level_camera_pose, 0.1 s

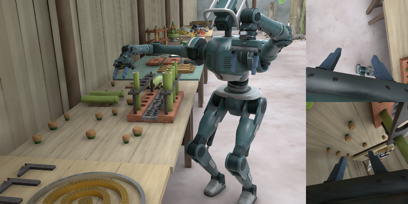R -219 406 1841, -23 63 -74, 90 -16 -41, 56. L 345 275 1247, -13 98 -12, -76 -2 65, 77. Base. Camera 1350, -1 30 95, 100 5 0
R445602710477563426590484459056 L586569562487598488424498565077 B500500500

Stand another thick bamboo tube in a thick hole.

R441604714472571435582482445056
